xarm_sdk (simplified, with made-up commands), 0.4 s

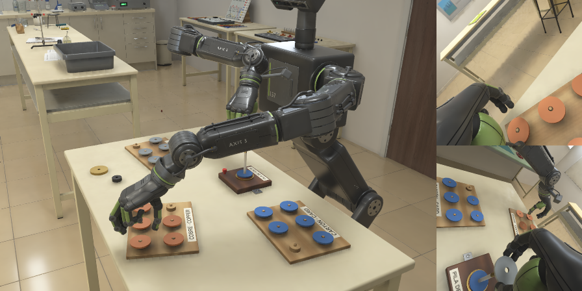R 303 115 155, 3 2 -100, 77 64 3, 40, tips 15 18 124, 24 73 125, 6 74 125, -10 41 61, -22 40 55. L 687 285 60, 2 -3 -100, -94 34 -3, 55, tips 15 -11 124, 24 -81 126, 6 -82 125, -9 -40 66, -21 -39 59. Base. Camera 907 1089 605, -43 -81 -39, -89 46 0
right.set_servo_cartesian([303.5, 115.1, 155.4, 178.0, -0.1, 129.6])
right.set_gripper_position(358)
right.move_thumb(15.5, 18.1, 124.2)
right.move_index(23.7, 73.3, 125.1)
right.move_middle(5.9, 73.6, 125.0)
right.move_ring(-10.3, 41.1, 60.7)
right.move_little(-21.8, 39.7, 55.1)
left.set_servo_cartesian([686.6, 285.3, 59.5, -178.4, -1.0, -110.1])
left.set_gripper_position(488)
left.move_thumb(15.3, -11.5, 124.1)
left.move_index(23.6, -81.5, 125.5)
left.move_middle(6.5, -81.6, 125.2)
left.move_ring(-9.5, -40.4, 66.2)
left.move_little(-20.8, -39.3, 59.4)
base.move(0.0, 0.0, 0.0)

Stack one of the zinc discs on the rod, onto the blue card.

right.set_servo_cartesian([300.2, 116.8, 130.8, 178.1, -0.1, 129.6])
right.set_gripper_position(224)
right.move_thumb(15.5, 22.8, 124.4)
right.move_index(23.6, 71.9, 125.6)
right.move_middle(6.4, 70.8, 124.9)
right.move_ring(-10.3, 41.1, 61.7)
right.move_little(-20.8, 39.7, 56.1)
left.set_gripper_position(489)
left.move_thumb(15.5, -11.0, 124.1)
left.move_index(23.6, -81.6, 125.6)
left.move_middle(6.5, -81.7, 125.2)
left.move_ring(-9.5, -40.6, 66.2)
left.move_little(-20.6, -39.3, 59.3)
base.move(0.1, 0.0, 0.0)
